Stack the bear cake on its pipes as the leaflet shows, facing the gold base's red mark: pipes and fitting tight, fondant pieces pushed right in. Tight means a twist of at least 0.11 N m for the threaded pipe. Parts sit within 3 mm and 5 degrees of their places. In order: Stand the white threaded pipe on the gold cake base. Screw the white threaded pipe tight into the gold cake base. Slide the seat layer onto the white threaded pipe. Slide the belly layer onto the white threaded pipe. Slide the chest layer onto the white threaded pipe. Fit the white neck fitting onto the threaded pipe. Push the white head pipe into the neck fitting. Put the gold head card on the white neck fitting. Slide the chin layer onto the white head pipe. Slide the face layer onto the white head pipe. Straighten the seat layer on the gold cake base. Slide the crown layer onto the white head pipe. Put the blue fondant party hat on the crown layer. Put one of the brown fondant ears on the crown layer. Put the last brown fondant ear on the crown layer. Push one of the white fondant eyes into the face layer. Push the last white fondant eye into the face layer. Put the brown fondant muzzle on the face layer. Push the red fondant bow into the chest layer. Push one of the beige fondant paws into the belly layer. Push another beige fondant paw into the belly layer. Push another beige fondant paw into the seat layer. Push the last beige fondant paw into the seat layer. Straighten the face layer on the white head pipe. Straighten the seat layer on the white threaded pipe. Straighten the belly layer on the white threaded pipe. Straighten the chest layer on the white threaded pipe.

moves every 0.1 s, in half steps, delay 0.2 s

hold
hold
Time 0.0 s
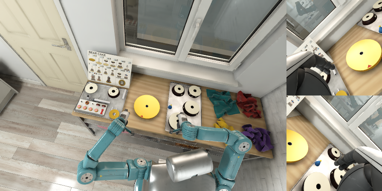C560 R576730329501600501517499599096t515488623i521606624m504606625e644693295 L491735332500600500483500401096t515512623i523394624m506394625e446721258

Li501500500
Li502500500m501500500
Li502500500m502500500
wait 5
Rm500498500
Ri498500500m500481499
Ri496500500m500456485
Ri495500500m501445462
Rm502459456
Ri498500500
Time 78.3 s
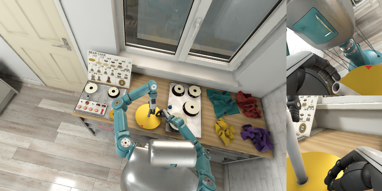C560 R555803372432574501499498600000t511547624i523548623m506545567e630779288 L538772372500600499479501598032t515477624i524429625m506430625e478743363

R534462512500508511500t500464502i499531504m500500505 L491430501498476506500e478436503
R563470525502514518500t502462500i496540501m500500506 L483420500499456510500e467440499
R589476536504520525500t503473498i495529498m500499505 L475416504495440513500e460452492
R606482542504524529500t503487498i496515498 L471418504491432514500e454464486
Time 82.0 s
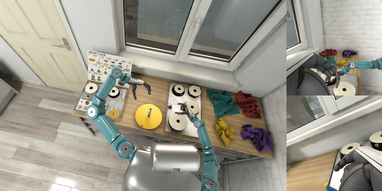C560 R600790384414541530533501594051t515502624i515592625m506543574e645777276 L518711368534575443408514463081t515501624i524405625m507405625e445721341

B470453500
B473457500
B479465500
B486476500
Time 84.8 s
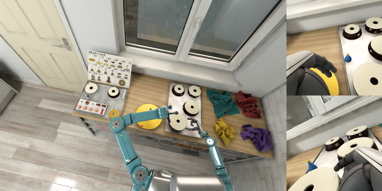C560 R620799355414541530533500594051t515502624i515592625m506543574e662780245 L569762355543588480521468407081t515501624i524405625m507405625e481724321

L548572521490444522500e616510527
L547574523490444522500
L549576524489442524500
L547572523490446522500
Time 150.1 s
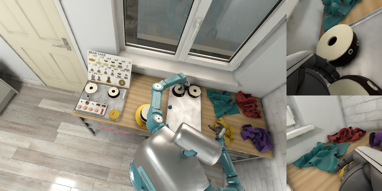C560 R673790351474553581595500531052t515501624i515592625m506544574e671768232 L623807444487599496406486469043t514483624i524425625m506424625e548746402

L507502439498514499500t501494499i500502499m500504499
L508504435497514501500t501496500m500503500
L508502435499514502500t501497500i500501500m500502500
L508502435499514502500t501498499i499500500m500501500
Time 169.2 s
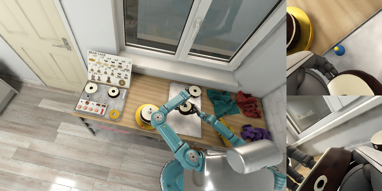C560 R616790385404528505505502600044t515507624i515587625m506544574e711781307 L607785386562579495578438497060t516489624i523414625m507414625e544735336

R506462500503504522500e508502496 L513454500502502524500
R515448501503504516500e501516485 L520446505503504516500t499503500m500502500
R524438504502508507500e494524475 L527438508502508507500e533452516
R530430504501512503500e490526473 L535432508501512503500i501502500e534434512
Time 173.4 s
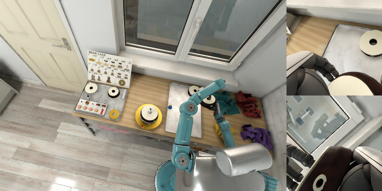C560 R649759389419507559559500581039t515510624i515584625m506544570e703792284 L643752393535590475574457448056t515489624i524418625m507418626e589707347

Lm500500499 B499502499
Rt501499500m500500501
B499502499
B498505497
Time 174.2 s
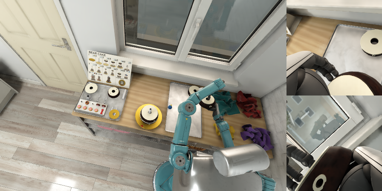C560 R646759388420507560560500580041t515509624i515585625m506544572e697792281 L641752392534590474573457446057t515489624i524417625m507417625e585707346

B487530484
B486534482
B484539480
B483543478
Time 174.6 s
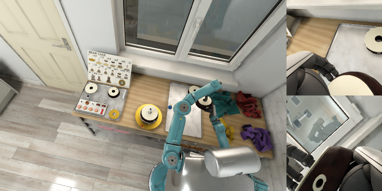C560 R640759385423507563563500577041t515509624i515585625m506544572e689792277 L635752390533590473570457443057t515489624i524417625m507417625e578707346

B481547475
B480550474
B479553472
B477556471
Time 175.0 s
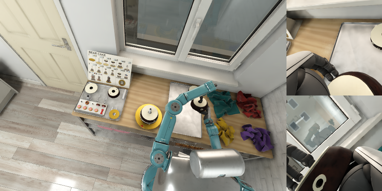C560 R629759381428507569569500572041t515509624i515585625m506544572e671792270 L624752386531590471566457438057t515489624i524417625m507417625e565707347

B476559469
B476561468
B475563467
B475564467
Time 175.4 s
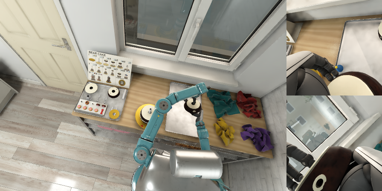C560 R615759376434507575575500566041t515509624i515585625m506544572e646792263 L610752382528590468560457432057t515489624i524417625m507417625e548707348

B474565466
B474566466
B474567466
B474567465
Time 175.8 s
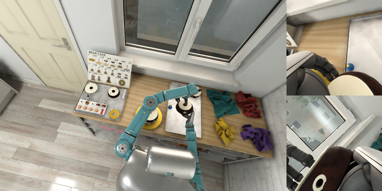C560 R598759373443507582582500557041t515509624i515585625m506544572e618792257 L594752379525590465552457426057t515489624i524417625m507417625e529707353

B474566465
B474565466
B474564467
B475563468
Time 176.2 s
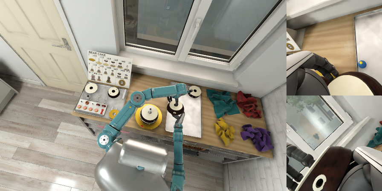C560 R580759372452507587588500548041t515509624i515585625m506544572e587792254 L577752379521590463544457421057t515489624i524417625m507417625e510707359

B476561468
B477558469
B478555471
B479553473
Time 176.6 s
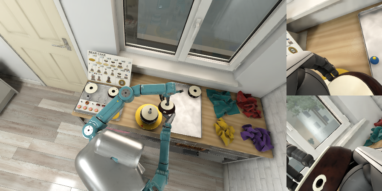C560 R564759372461507592592500539041t515509624i515585625m506544572e558792255 L561752379517590461536457417057t515489624i524417625m507417625e492707367

B480550475
B481546476
B483541478
B484537480
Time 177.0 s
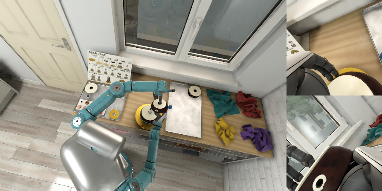C560 R550759374469507595595500531041t515509624i515585625m506544572e534792258 L548752382514590459529457414057t515489624i524417625m507417625e478707375

B486534482
B488529485
B490524488
B492520490
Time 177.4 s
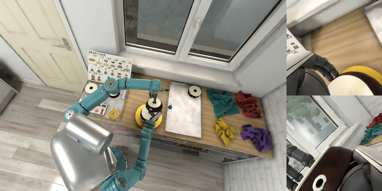C560 R541759376475507597597500525041t515509624i515585625m506544572e517792261 L539752383511590459523457413057t515489624i524417625m507417625e468707381

B494515492
B496510494
B498505497
hold
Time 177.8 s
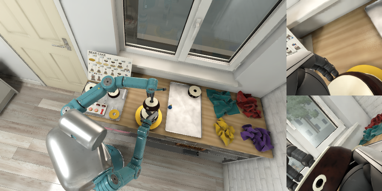C560 R536759377478507597597500522041t515509624i515585625m506544572e507792263 L534752385510590458521457412057t515489624i524417625m507417625e463707385

hold
R500508494 L500508494
R501518490 L501518490
R502532488 L502534488
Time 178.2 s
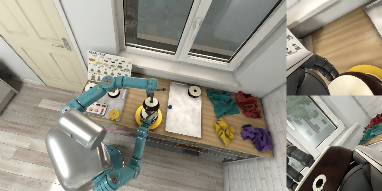C560 R536760377478507597598500522041t515509624i515585625m506544572e506792263 L534752384510590458521457412057t515489624i524417625m507417625e462708386

R502542488499498502500 L502542488499498502500
R501538492 L501538492
R499524496 L499524496500500500500
R498512499 L498512499
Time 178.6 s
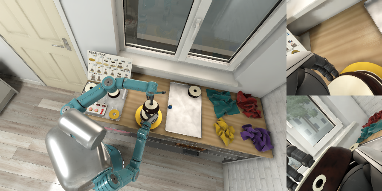C560 R536767375477507597597500523041t515509624i515585625m506544572e505794259 L535759382509590458522457412057t515489624i524417625m507417625e463711386

hold
hold
hold
L500500500
hold
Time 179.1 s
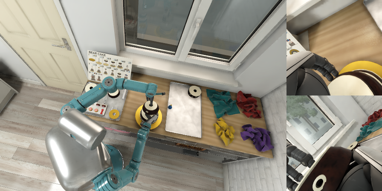C560 R536769375477507597597500523041t515509624i515585625m506544572e504795258 L535762382509590458522457412057t515489624i524417625m507417625e463712387

R500496500
hold
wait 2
R502504501503498499500 L499502497503498499500
R502508501507496498500 L499504496507496498500
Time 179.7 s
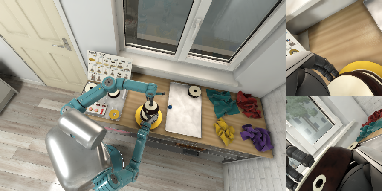C560 R536769375477507597597500523041t514509624i515585625m506544572e504795258 L535762382509590458522457412057t515489624i524417625m507417625e463712387

R503510499509496499500 L500506494509496499500
R503512499511496500500 L500510494511496500500
R503518499511496500500 L500514494510496501500i500501500m500500501
R500522500510498501500 L499516496510498501500
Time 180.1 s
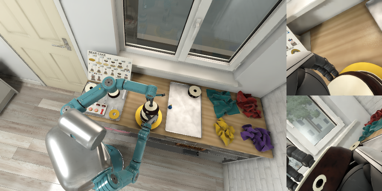C560 R536770375475502597597499525041t514509624i515585625m506544572e504795257 L535763381511592463523462411057t515489624i524417625m507417625e463712387

R500524500509500503500 L499520496510500501500
R499522502511500504500 L499520496510500501500
R497520501510500501500 L501516496509500503500
R498516499508500501500 L501512496508500503500
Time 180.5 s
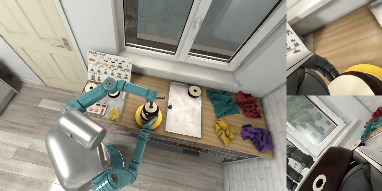C560 R537775375473494596596498527041t515509624i515585625m506544572e502796256 L534767381511595471525469408057t515489624i524417625m507417626e464713386

R500508500 L501508498
L501504498502500501500
hold
hold
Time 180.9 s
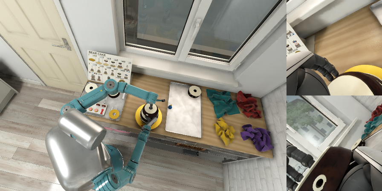C560 R536778375473489596596497527041t515509624i515585625m506544572e499797257 L535769380509596475525473407057t515489624i524418625m507417626e465714384

L499498504492500499500t500503500i500497500m500498499
R500498500499500502500 L497498508482500496500t500505500i500494500m500495499
L498498512472500494500t500505500i500494500
R498500499499500502500 L497498514467502492500t500497500i500503500m500503500e476506532
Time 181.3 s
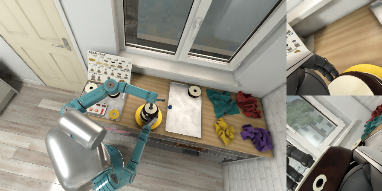C560 R537778375473489596596497527041t515509624i515585625m506544572e499797257 L535769381510595472525470408059t515490624i524416625m507416625e465714385

R498500499499500502500 L496498516463502491500t500494500i500504500m500504500
R500500500501500503500 L495500515461500490500t500497500i500502500m500502500
R499500502 L494506517459500490500t500499500i500501500m500501500
R499500502501500503500 L496508518459500490500t500495500i500503500m500503500
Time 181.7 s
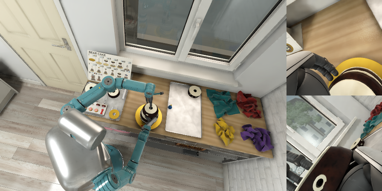C560 R536778374473489596596499527041t515509624i515585625m506544572e499797256 L534768382514585449522447418058t515489624i524416625m507416625e460716391

L496510518459500490500t500499500i500502500m500502500
R500498500502500501500 L496512518459500490500t500496500i500502500m500502500
L495512513462500488500t500502500i501500500m500499500
R498500499504500501500 L497512508467500490500i501500500
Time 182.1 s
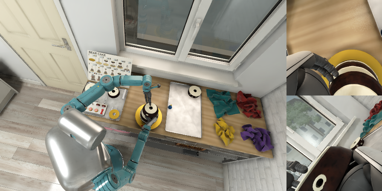C560 R536778375474488596596500527041t514509624i515585625m506544572e498797257 L534769385520564426517423439053t515486624i524418625m507418625e455723397

R499500496 L498508499477500494500i500499500m500499500
R503500492502500501500 L501506490486500497500i499500500
R505498487 L502502488
R505498480496500499500 L505500487
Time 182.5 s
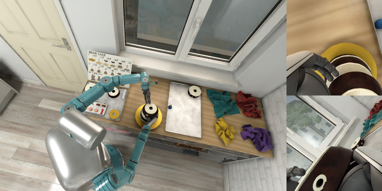C560 R536778374474486595596500527041t515509624i515585625m506544572e498797257 L533771386524545414512411457055t515488624i524418625m507418625e453729399

R506498477492500497500
R507498475489500496500 L501500496502500501500
R506498477488500498500
R506498477488500498500
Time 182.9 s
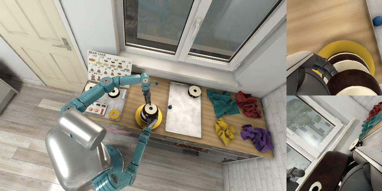C560 R538778370474489596596500527041t514509624i515585625m506544572e499797253 L534771384524544413512410458055t515488624i524418625m507418625e454730399

R507498475485500495500 L500498500502500501500
R508496473479500493500e541484464
R506496470471500492500e554474462 L501498498504500499500
R508496473463500491500e558468468 L501500498m500501500
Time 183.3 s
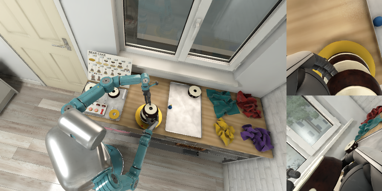C560 R539778365474501596596500526041t515509624i515585625m506544572e504796247 L534771384523545414512411457056t515488624i524418625m507417625e454730399

R505500480461498490500 L500506500504500501500i501501500
R501508490462498488500 L498512499
R501512498462498488500 L500516500502500501500
R500510500463500491500 L500516500t500503500i500498500m500497500
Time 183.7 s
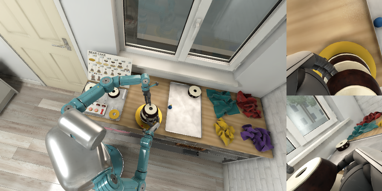C560 R540779360474527593596500527041t515508624i515585625m506544572e515790241 L534772384523548415513412454056t515488624i524418625m507418625e454730399

R501508498471500492500t500499500i500502500m500500501 L499512502i500497500
R502506494479500494500t500497500i500503500m500500502 L498508506502500501500t500503500i499497500
R503502492t500496500i500504500m500500502 L497504508
R503500491t501496500i501503500 L497500509
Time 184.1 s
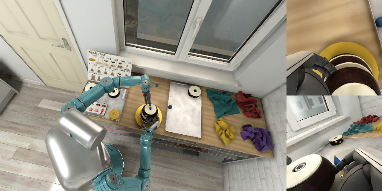C560 R541782359477552582596500526043t514507624i515587625m506544573e523784244 L534775384523548416513412453061t515490624i524414625m507415625e454731399

R502500488i501502500m500500501 L496498511
R502500488 L496498511i500501500
R502500488 L497498509
R503500491 L497498509
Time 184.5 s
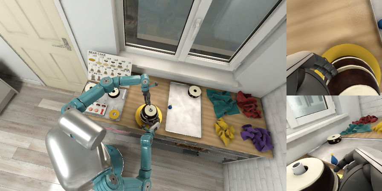C560 R541782356478553582596500526048t515504624i515590625m506544574e523784242 L533775386523549416513413453063t515491624i524414625m507414625e453731399

R503500492
L501498504
hold
R500500500
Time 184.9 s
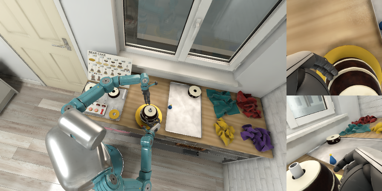C560 R542782355478553582596500526048t515504624i515590625m506544574e524783240 L533775388523549416513413453062t515491624i524414625m507414625e453731399

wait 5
R500502500
hold
hold
hold
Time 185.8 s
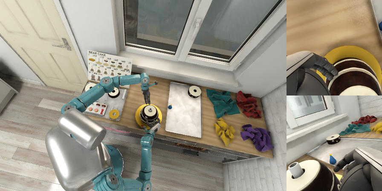C560 R542782355478553582596500526048t515504624i515590625m506544574e524784240 L533774388523549416513413453062t515491624i524414625m507414625e453731399

R499500502 L499500497
R498498506 L500500494
R497498509 L501500492
R496498511 L501498490
R497500509 L501498492
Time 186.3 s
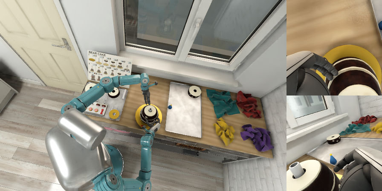C560 R541782356477553582596500526048t515504624i515590625m506544574e523784241 L533774387523549416513413453062t515491624i524414625m507414625e453731399

R497500509 L502500494e500492500
R499500508
hold
R501500498 L499498502
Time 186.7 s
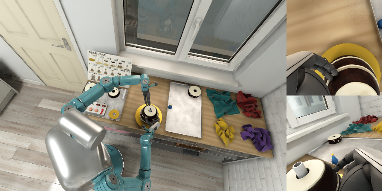C560 R541782358478553582596500526049t515503624i515590625m506544574e523784243 L533774385523549416513413453062t515491624i524414625m507414625e453730399

R501500492t500501501 L498498506
R503500491 L499500508
R503500492 L500500506
R501500496 L499500502
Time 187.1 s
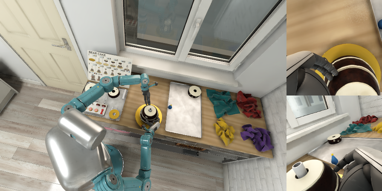C560 R541782357478553582596500526049t515503624i515590625m506544574e523784243 L533774386523549416513413453062t515491624i524414625m507414625e453730399

hold
hold
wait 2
Le501520496
Le504532495
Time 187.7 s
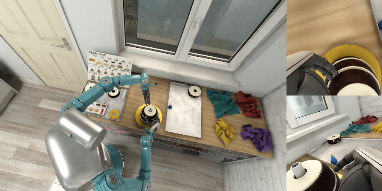C560 R541782356478553582596500526048t515504625i515590625m506544574e523784242 L533774387523549416513413453062t515491624i524414625m507414625e453730399

Le505532493
Le505530491
Le506528489
Le509528486
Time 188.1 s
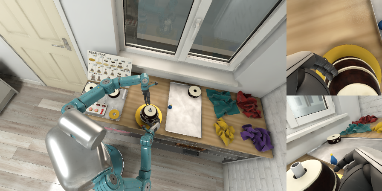C560 R541782356478553582596500526048t515504625i515590625m506544574e523784242 L533774387523549416513413453062t515491624i524414625m507414625e454736398

Le510526484
Le510526484
Le509520486
hold
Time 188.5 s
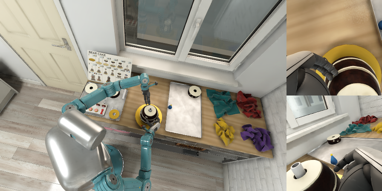C560 R541782356478553582596500526048t515504625i515590625m506544574e523784242 L533774387523549416513413453062t515491624i524414625m507414625e455741396

hold
hold
R500492494 L498494506498500499500
R504480484498498499500e517484487 L490488511497502497500t500497500i500503500m500503500
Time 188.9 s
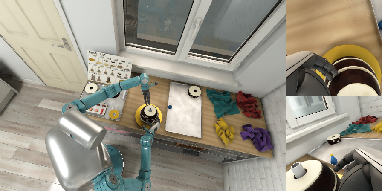C560 R541782356478553582596500526048t515504625i515590625m506544574e523784242 L533774387523549416513413453062t515491624i524414625m507414625e456743394

R503458467491496501500e536464481 L467488514489508490500t500495500i500505500m500505500
R503438450482492504500 L442494513479514482500t500495500i500505500m500505500
R503422433473486505500 L417506513470520470500t500495500i500505500m500505500e404562549
R500416417466478507500 L397516508466524458500t500496500i500505500m500505500e378576545
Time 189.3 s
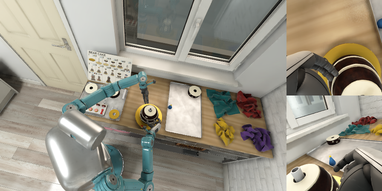C560 R542776351476556579596502528048t515504625i515590625m506544574e527780239 L528772389522542412507410458056t515488624i524418625m507418625e453745396

R498420404466470507500 L386520510469520449500t500501500i500501500m499500500
R498426393469462508500 L380520515478512441500t500496500i500502500m500502500
R498438387478454507500 L381520519494506439500t500499500
R497452382488450504500 L383518524509500439500t500498500
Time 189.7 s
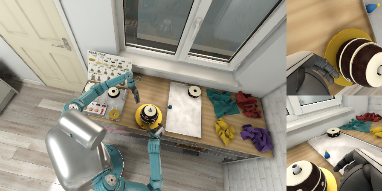C560 R541760332461571559590514542048t515504625i515590625m506544574e539763231 L506774391518516403472406479049t515485624i524422625m506422625e429760405

R497468382497446501500 L391516527525498447500t500493499i500504499m500504499e352528475
R497482384505442498500e466480411 L398514529539498457500t500499500i500501500m500501500e368512470
R497496389515442493500e454488414 L411512530549502464500e389496473
R497510395522446491500e448494420 L421510531555506471500
